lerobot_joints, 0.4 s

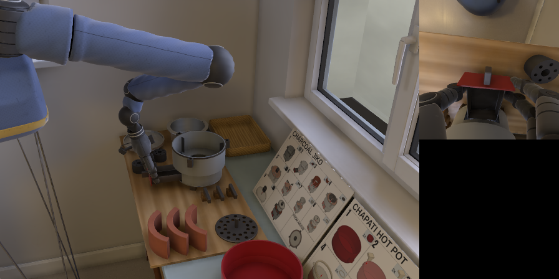R joints 74 15 -121 111 -69 -41 112, 545 -13 829, 26 -7 -96, 24 97 -1, 77, tips 0 -54 176, 15 52 178, -15 40 178. Torso joints 927. Camera -96 -1410 1847, 47 73 -50, 84 -54 1
{"j1.pos": 74.3, "j2.pos": 14.9, "j3.pos": -121.0, "j4.pos": 111.5, "j5.pos": -69.2, "j6.pos": -41.4, "j7.pos": 112.2, "grip.pos": 51, "thumb_x.pos": 0.0, "thumb_y.pos": -53.8, "thumb_z.pos": 176.4, "index_x.pos": 15.2, "index_y.pos": 52.2, "index_z.pos": 178.1, "middle_x.pos": -15.2, "middle_y.pos": 39.8, "middle_z.pos": 178.2, "t1.pos": 926.6}

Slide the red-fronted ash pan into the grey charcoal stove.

{"j1.pos": 75.5, "j2.pos": 16.6, "j3.pos": -120.8, "j4.pos": 109.2, "j5.pos": -66.4, "j6.pos": -39.5, "j7.pos": 107.2, "grip.pos": 41, "thumb_x.pos": 0.0, "thumb_y.pos": -24.9, "thumb_z.pos": 172.4, "index_x.pos": 15.2, "index_y.pos": 27.8, "index_z.pos": 175.0, "middle_x.pos": -15.2, "middle_y.pos": 17.3, "middle_z.pos": 173.5, "t1.pos": 926.3}
